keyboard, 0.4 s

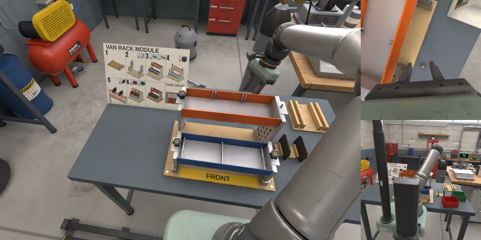R 278 483 534, -26 96 -11, -30 3 95, 46. Base. Camera 681, 0 78 63, 100 0 0

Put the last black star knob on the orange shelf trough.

> d30 f87 w8 q3 j2
